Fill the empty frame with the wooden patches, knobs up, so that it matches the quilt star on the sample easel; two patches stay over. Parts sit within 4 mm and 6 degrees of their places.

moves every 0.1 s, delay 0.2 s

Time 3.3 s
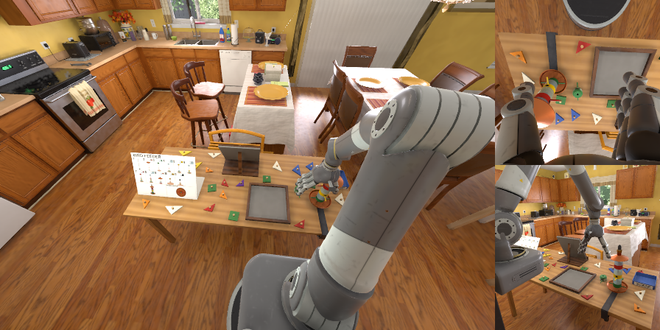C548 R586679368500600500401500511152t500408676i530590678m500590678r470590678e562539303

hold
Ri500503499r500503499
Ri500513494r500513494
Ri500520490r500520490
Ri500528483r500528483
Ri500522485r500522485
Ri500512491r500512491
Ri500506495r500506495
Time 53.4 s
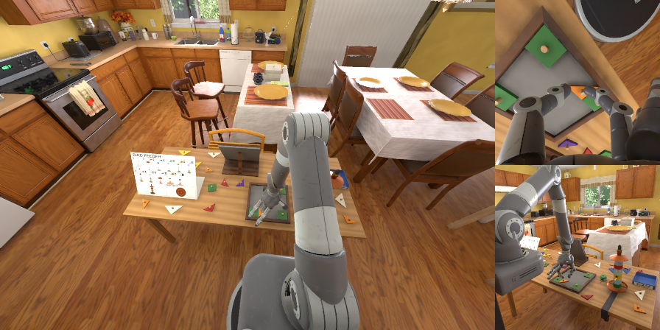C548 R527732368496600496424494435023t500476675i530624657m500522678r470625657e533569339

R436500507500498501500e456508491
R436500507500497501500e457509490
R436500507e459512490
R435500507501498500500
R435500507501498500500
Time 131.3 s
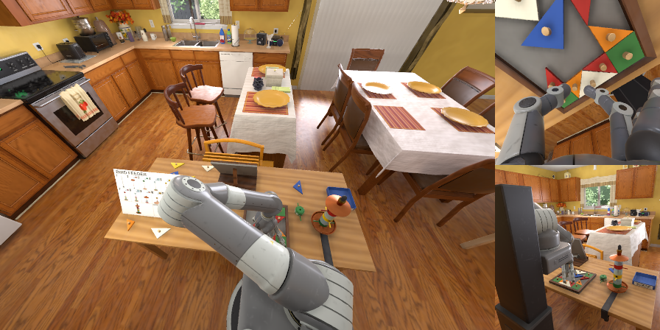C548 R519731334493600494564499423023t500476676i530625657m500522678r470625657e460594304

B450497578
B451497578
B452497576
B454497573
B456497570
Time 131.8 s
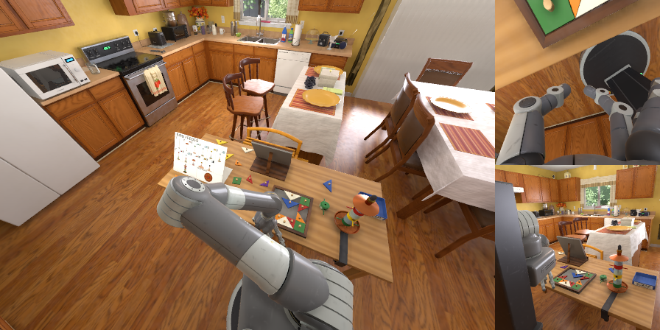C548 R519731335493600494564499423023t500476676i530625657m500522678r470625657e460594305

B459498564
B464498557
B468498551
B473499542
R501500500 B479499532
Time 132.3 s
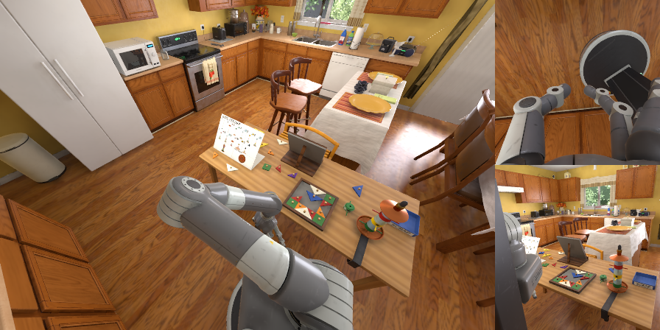C548 R519731335494600494564499423023t500476676i530625657m500522678r470625657e459594301

B485499524
B492500515
R501500501
B506500505
B516500507
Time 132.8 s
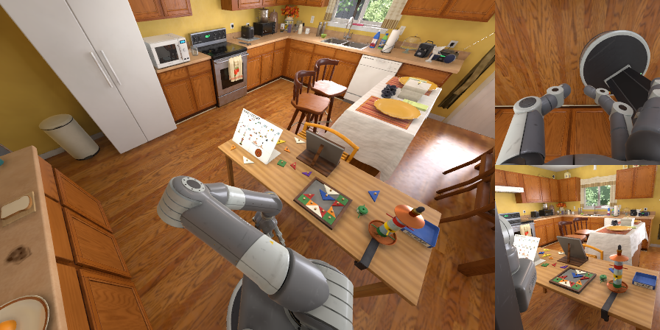C548 R519731335494600494564500423023t500476676i530625657m500522678r470625657e460594305

R500501501 B526500512
B535500516
B543501519
B551501520
B557501519
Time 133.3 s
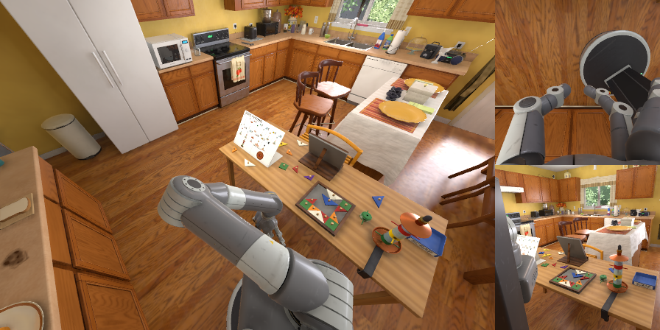C548 R519731335493600494564500423023t500476676i530625657m500522678r470625657e460594305

B562502520
B565502522
B567502520
B567502520
B567502520
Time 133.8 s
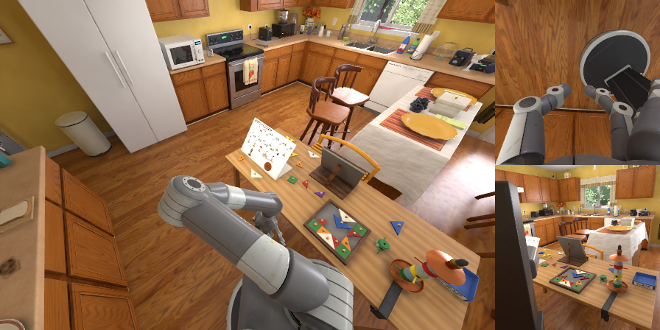C548 R519731335493600494564500423023t500476676i530625657m500522678r470625657e460594308

B565502518
B561501517
B556501515
B550501515
B542501513
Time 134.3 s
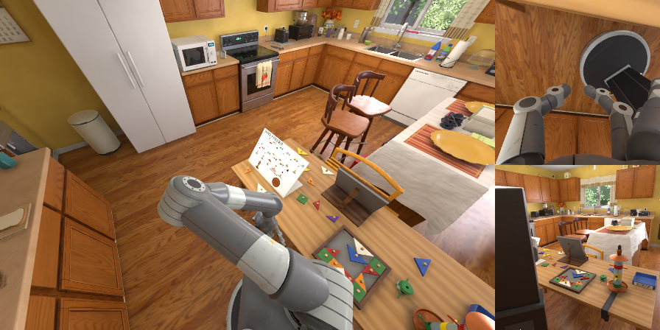C548 R519731334493600494564499423023t500476676i530625657m500522678r470625657e460594305

B533501509
B524501506
B515501503
hold
hold
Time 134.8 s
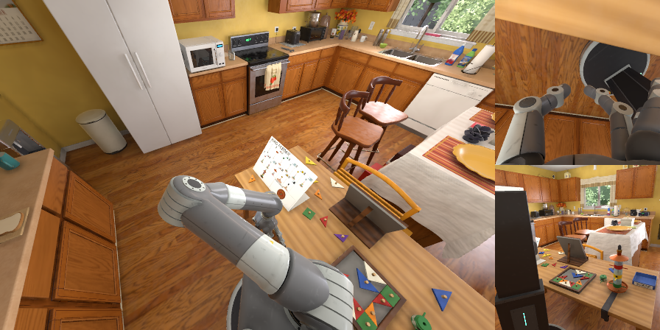C548 R519731334493600493564499423023t500476676i530625657m500522678r470625657e460594305

hold
hold
B500500500
R503500500500501500500
R507500501500502500500
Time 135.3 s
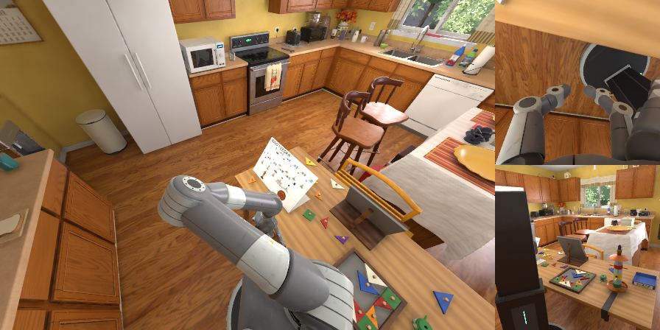C548 R519731335493600494564499423023t500476676i530625657m500522678r470625657e460594305

R517500504500506499500
R530500506500510499500
R543500509500515499500
R554500511500518499500e527513542
R560500512500520498500
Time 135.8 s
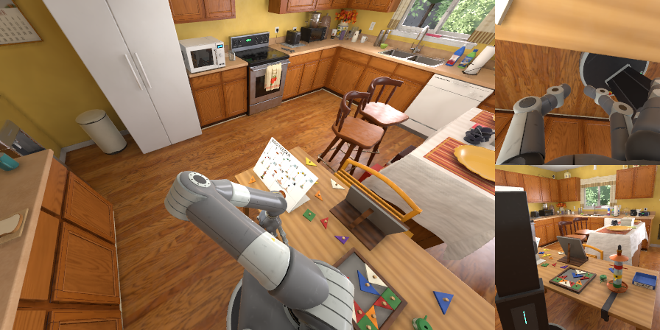C548 R527731336494600494557499418023t500476676i530625657m500522678r470625657e464596311

R562500513500521498500
R563499512499522498500
R563499513499521498500e543516537
R562500513499521498500
R562500513500521497500
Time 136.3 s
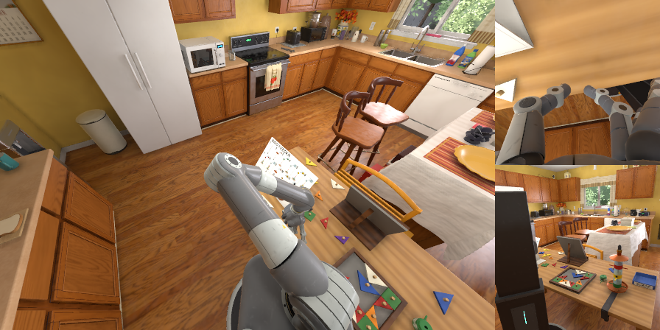C548 R555731342495600496526498403023t500476676i530625657m500522678r470625657e484603335

R562500513500521497500
R562500512499521498500e546519521
R561501512499521498500
R557503512499519498500
R547507510499516498500
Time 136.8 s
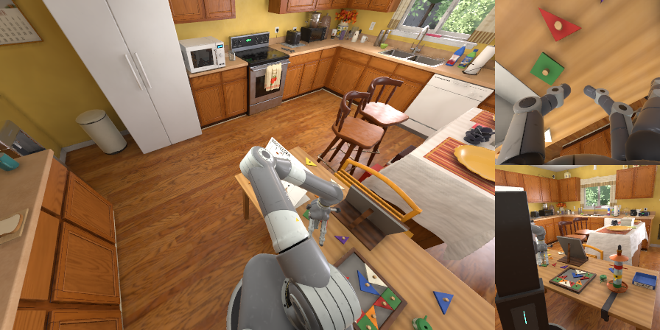C548 R593731350496600496481495402023t500476676i530625657m500522678r470625657e511612351

R535510507500512499500
R520509504500507499500
R509507502500503499500
R502504501
hold
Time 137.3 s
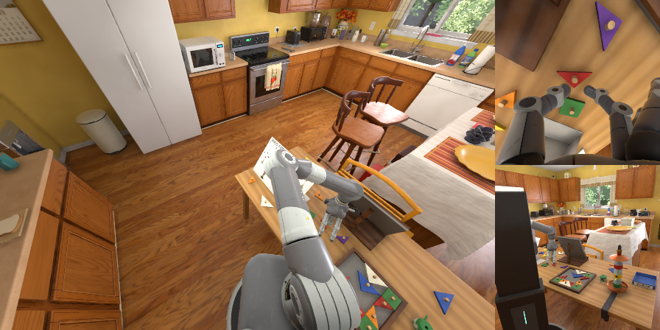C548 R616734354496600494455493411023t500476676i530625657m500522678r470625657e531621356

R500500500
hold
R500501500
R500507500
R500513499
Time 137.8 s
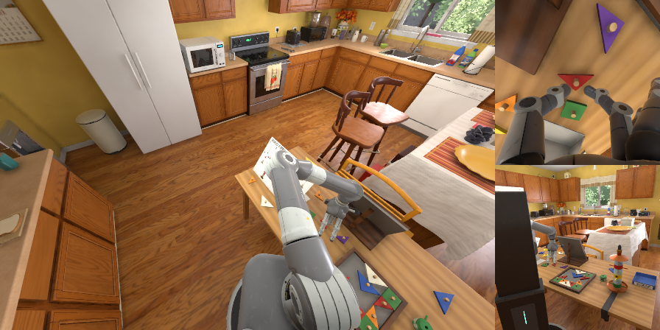C548 R617735354497600494455493411023t500476676i530625657m500522678r470625657e531622356

R500513499
R500510499t500504500m500495500e499510499
R500507500m500494500
R500505500t500504500
Rt500504500m500494499
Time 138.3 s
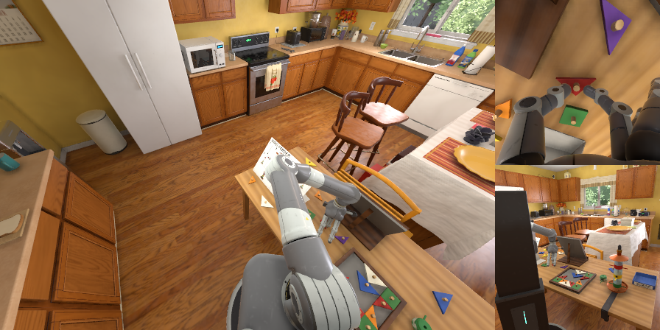C548 R617743354497600494455493411019t500477676i530625657m500520678r470625657e532628356

Rt500504501m500494500
Rt500504500
Rt500501500m500499500
R500501500t500504498i500498502m500493496r500499501
Rt500507497i500493506m500487494r500495504
R500500500t500510496i500493506m500483492r500491507
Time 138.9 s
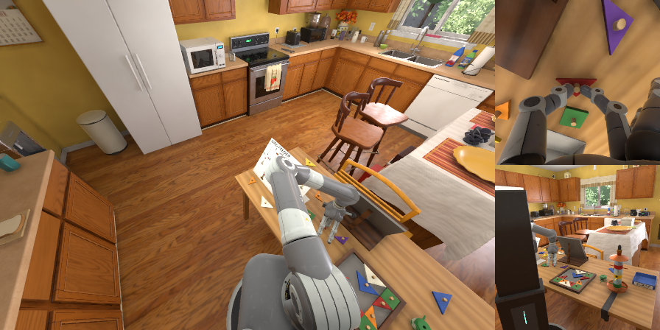C548 R617744354497600494455494411010t500481676i530625657m500514679r470625657e532629356

R500495500i500492506r500492506
R500490499t500510496i500492506r500492506
R501483498i500492506r500492505
R502479495i500492505r500492505
R506480486500499500500i500492505r500492505
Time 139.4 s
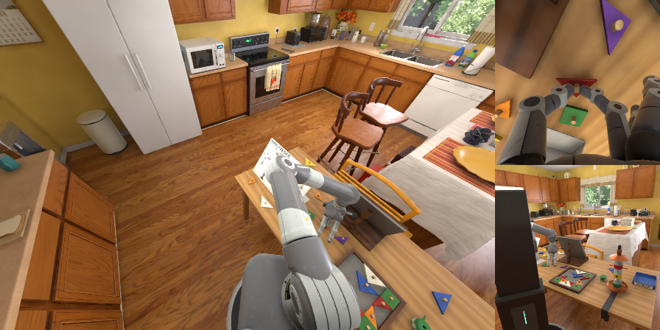C548 R617742354497600494455494411007t500482675i530615664m500513678r470615665e531628356

R511483475500497500500i500492505r500492505
R517490461500496500500i500492505r500492505e520493501
R521497451500495500500i500492505r500491504
R523500445500495500500
R524500443500495500500i500497501r500494502
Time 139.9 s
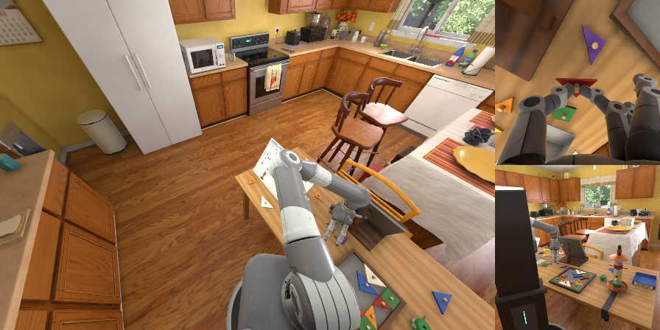C548 R621733345498600495457494410007t500482675i530605672m500513678r470604672e536620356

R525500442500494500500e543499497
R525499442499494500500e543501495
R524500444499495500500i500497501e545502492
R522500447500495500500e544502490
R518501456500496500500e537503490
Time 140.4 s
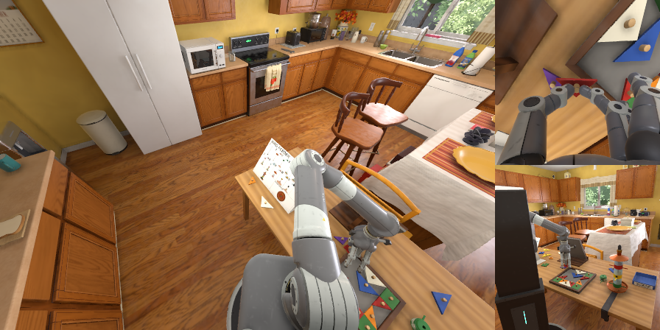C548 R635733311498600495469494405007t500482675i530597675m500513678r470595676e558619355

R513503467499497500500e527505491
R508503481e516505496
R504501491
hold
R500501499
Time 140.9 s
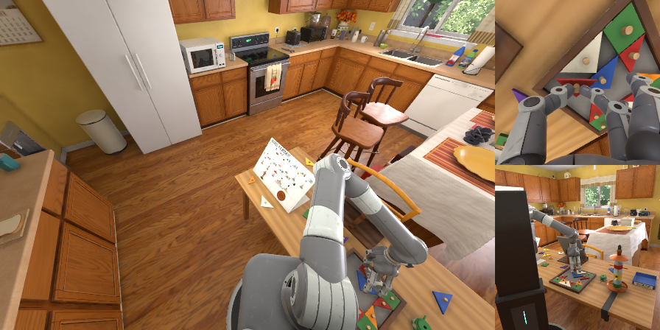C548 R643734290498600494475494403007t500482675i530595676m500513678r470594676e576620349

R500500500500499499500
hold
R500499500500500500500
hold
R500500501
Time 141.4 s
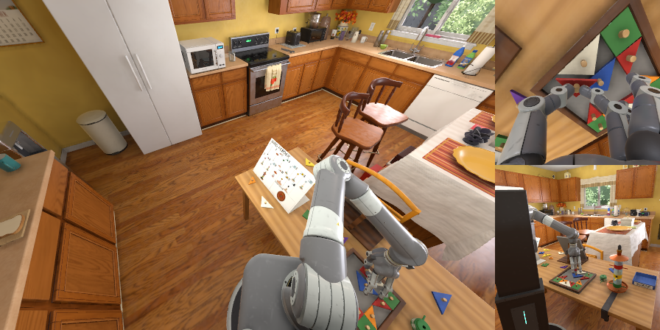C548 R644735289499600494476494403007t500482675i530595676m500513678r470594676e577621349

R500501500
R500507500501500500500
R500512500
R500512500
R500508500
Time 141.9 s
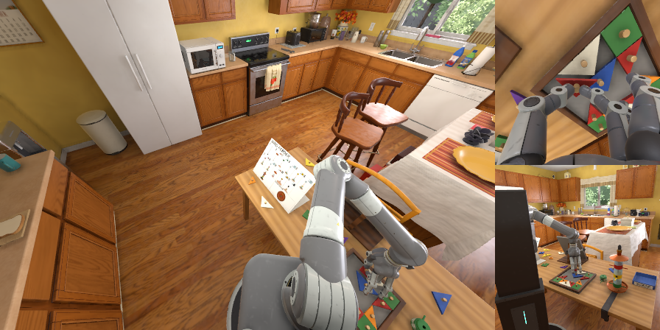C548 R644736290498600495476494403007t500482675i530595676m500513678r470594676e577622349

R500507500
R500507500
R500506500
R500504500
R500502500
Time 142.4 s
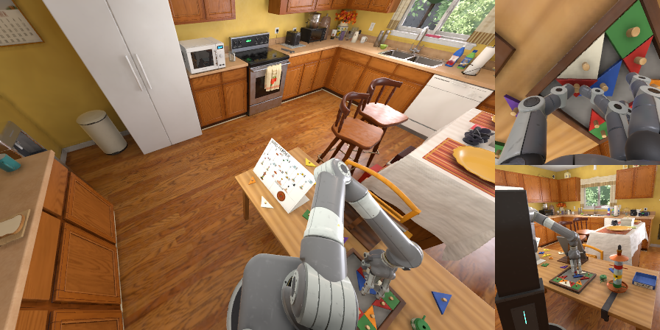C548 R644741290498600495476495403007t500482675i530595676m500513678r470594676e578625349

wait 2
Rt500507497m500488495
Rt500503499m500496499
Rt500499500m500501500
Rt500498500m500502500
Rt500496500m500503500
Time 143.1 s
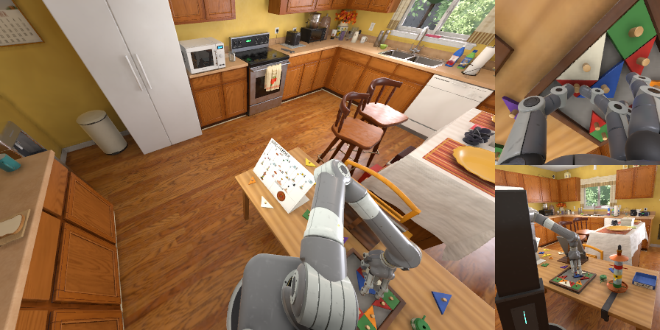C548 R644742290498600495476495403008t500482675i530595676m500513678r470594676e578626348

hold
Ri500504498m500504500r500504498
Rt500499500i500516492r500514493
Rt500498500i500517491m500504500r500522488
R499496500i500516490m500503500r500518489
R500490500i500513490r500513491
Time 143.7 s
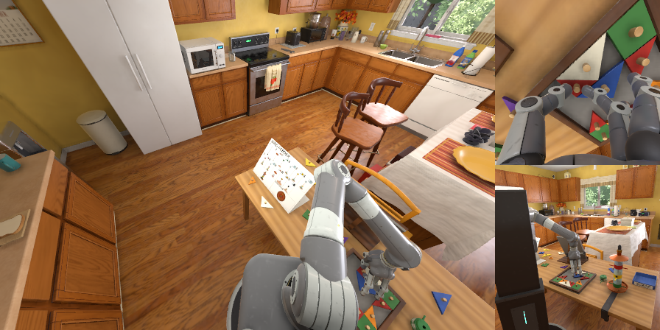C548 R644742290498600495476495403017t500478676i530600674m500519678r470599674e578626348

R502485499500499500500t500499500i500512490r500510492
R506483499500498500500i500509493m500501500r500508494
R518485497500495500500e511494495
R531489495500492500500i500502498
R545494493500489500500
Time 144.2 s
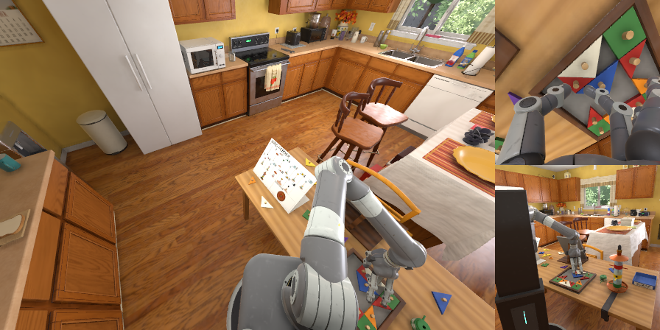C548 R645736289499600495477495403022t500476676i530622659m500522678r470623659e579622348

R556498492500486500500i500501499
R562500491500484500500i500503497e544509473
R564500490500484500500i500503497e543510470
R564500489500484499500i500504496
R563500487500484499500i500503497
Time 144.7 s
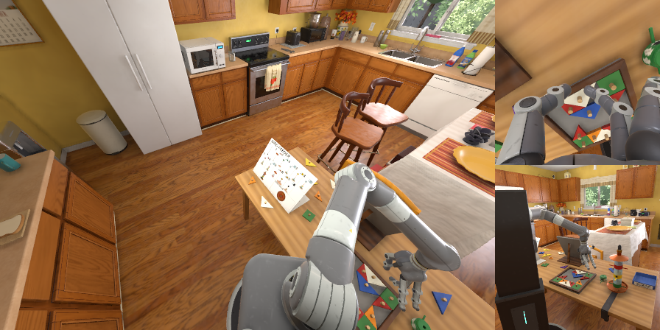C548 R667733286499600494497494400022t500476676i530621660m500522678r470625657e597623338

R562499482500483499500i500503497e541512457
R561500478501483499500e538515452
R555502473501484498500i500503497
R549503469501486498500i500503497
R540506471501488498500i500503497
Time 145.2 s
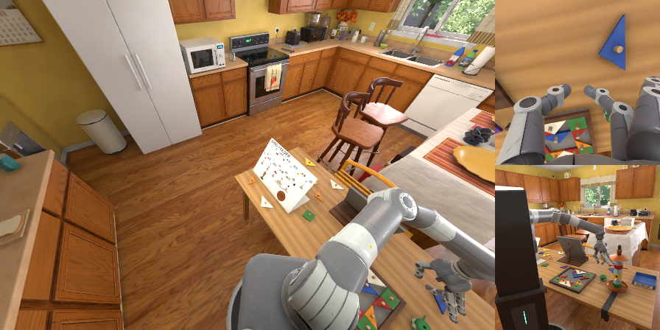C548 R706732276500600494531494405023t500476676i530619662m500522678r470624657e620629315

R529510475501490498500i500503497
R517511484500494498500
R508509492500497499500
R503505498
hold
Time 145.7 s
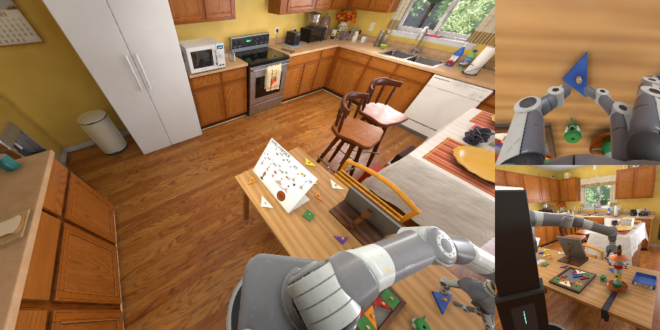C548 R724736262502600494550494414023t500476676i530616664m500522678r470624657e632637289

Ri500506495
hold
hold
R500506501500500499500i500505496
R500512501i500505496
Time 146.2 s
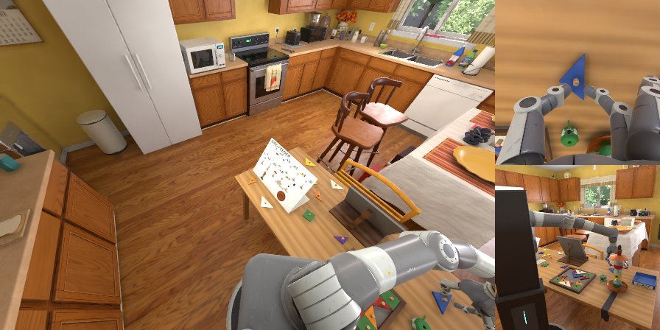C548 R725738262502600495551494414023t500476676i530617663m500522678r470624657e633638287

R500514501i500505496
R501511500t500503500i500504496m500496500
R500507500t500504500m500495500
R499504500t500504500m500495500
R500502499t500504500m500494500
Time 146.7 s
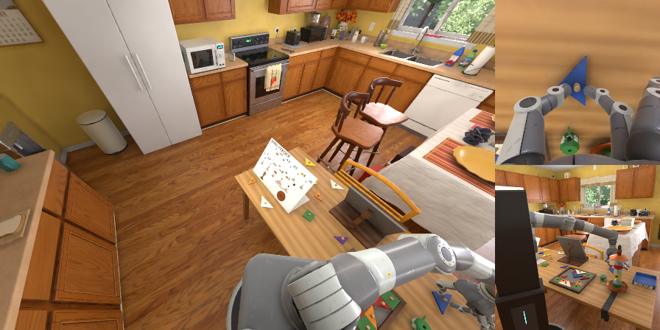C548 R726743262503600494551494414022t500477676i530623659m500522678r470624657e632641285

Rt500504500m500494500
R500500499t500504501m500494500
Rt500499500m500498499
Rt500503499i500503497m500493497r500499501
Rt500507497i500499501m500487494r500496504
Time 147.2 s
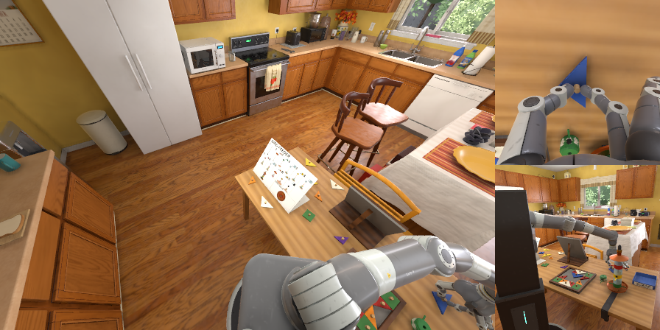C548 R726744262503600495551494414010t500481676i530621661m500515679r470624657e633642285

R500500500t500510496i500495504m500483493r500491507
R500496500i500493505m500484493r500491507
R499490500t500510496i500492506m500484493r500492506
R498482501500501500500i500492505r500492506
R494478501500503500500i500492505r500492505e496485518
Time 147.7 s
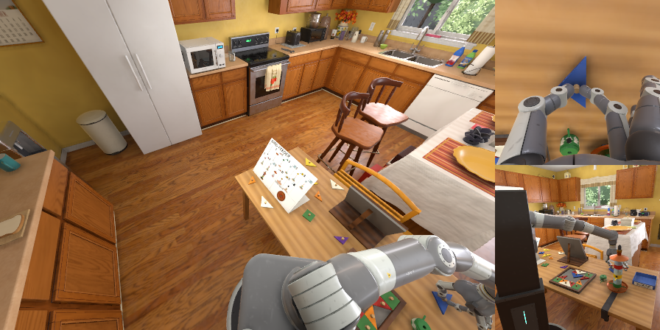C548 R726744262503600495551494414007t500482676i530615665m500513678r470617664e632641285

R484479501500508500500i500493504r500492505e492483529
R472483501500513500500i500492504r500492505e486482539
R461490502500518500500i500493504r500492505
R453496502500521501500i500493503
R447500502500524501500i500494503
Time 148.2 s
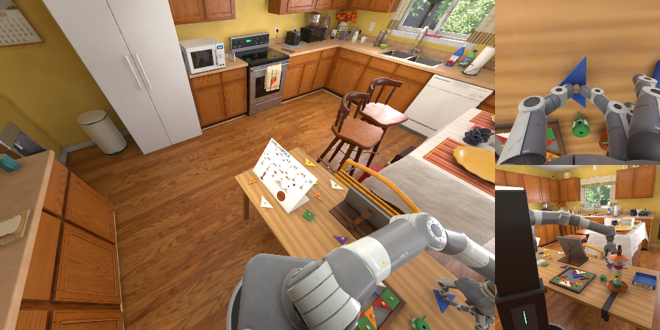C548 R719734262503600495541494409007t500482675i530604672m500513678r470605671e629633299

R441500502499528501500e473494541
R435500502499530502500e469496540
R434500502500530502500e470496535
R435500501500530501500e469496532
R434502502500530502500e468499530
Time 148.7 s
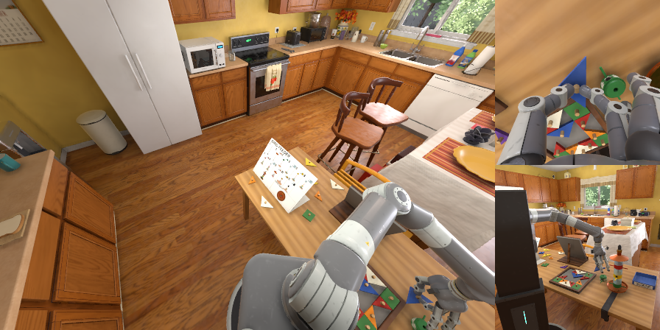C548 R685733263501600494488494401007t500482675i530596676m500513678r470599675e615627322

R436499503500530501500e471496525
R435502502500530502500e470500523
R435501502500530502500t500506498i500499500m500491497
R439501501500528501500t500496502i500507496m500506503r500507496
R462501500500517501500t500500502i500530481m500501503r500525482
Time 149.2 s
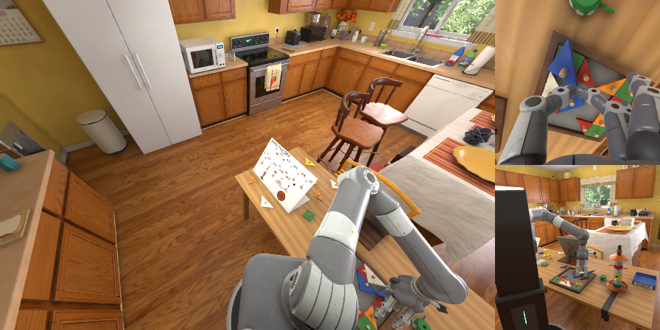C548 R653732265498600495440495420000t500486674i530595676m500505675r470599675e597624338

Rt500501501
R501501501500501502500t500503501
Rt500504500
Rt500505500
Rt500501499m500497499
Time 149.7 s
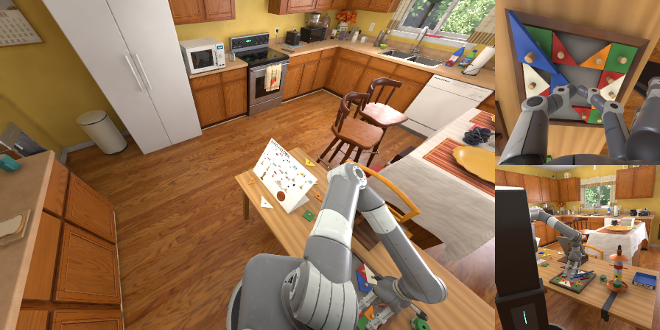C548 R636733265495600496421494439000t500486676i530623658m500508678r470623658e589624343

R501500500t500499499m500499499
R502499501499500499500t500494499m500506499
R507498503496500498500t500490500m500513500
R514498505492500497500t500490500m500513500
R521499507489500496500
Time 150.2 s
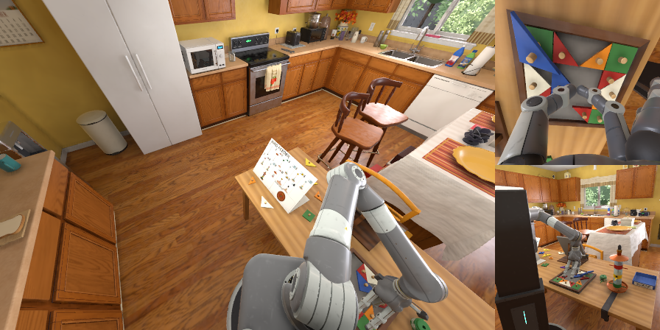C548 R637733265496600495421494439002t500485675i530624657m500510678r470624657e589624343

R527499509486500495500
R530498511484500494500m500502500
R530498512484500494500
R526499510486500495500
R521500507488500496500e484527500
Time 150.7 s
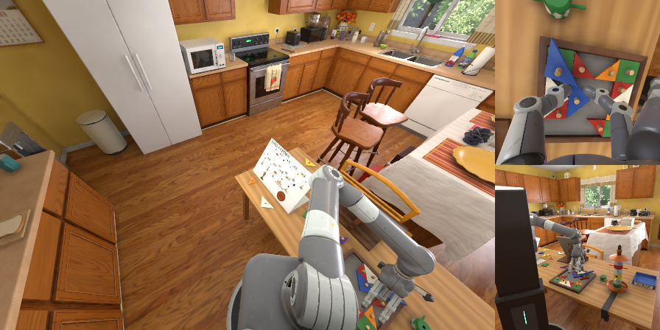C548 R650732269504596471420485442022t500476676i530624657m500522678r470624657e576635349

R514499504492499497500e488521499
R507499502496499498500e494511499
hold
R501500500500500499500
hold
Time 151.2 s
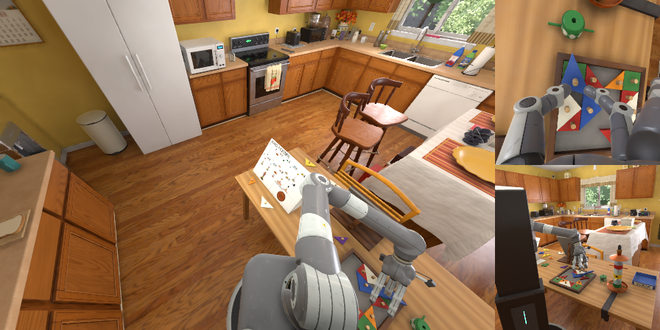C548 R659732272509589456419480444023t500476676i530624657m500522678r470624657e569647349

hold
R501507497
R502513494
R502514494
R502511495t500504500m500496500
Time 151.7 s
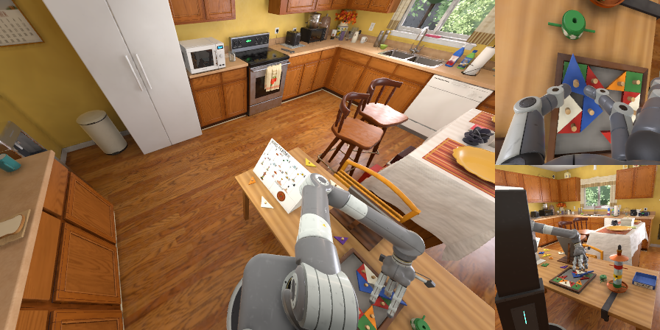C548 R659733272509589456419481444023t500476676i530624657m500522678r470624657e569648349

R501507496m500495500
R500504498t500504500
Rt500504500m500495500
Rt500504500m500495500
Rt500504500m500495500
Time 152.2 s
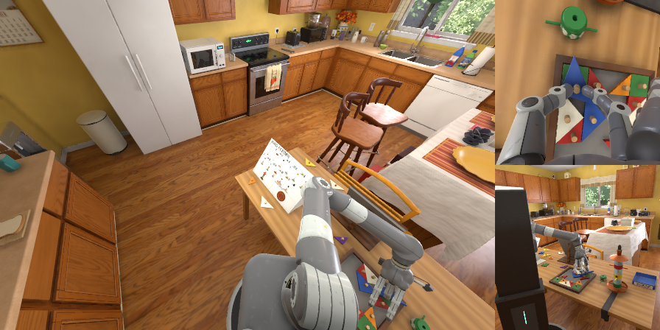C548 R660738269509589456419481444014t500480675i530624657m500518678r470624657e571651347

Rt500499500m500499500
Rt500503499i500498502m500494497r500498502
Rt500507497i500493506m500488494r500493505
Rt500510496m500485493r500493506
Ri500492506r500492506
R500499500t500510496i500492506r500492506
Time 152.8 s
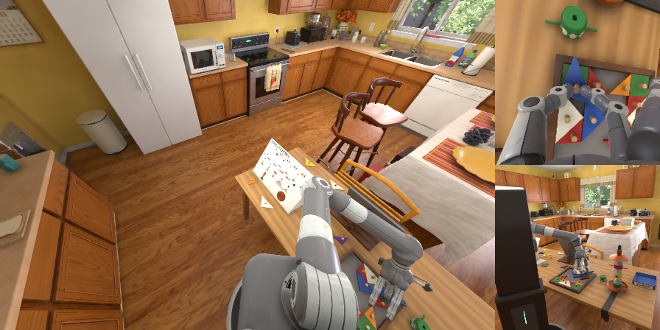C548 R660738269509589456419481444009t500482676i530622659m500514677r470622659e571651347

R500496500i500492506r500492506
R499492500i500492505r500492505
R497489500501501501500i500492505r500492505
R490490499503504501500i500492505r500492505
R481494497507509501500i500492505r500492505
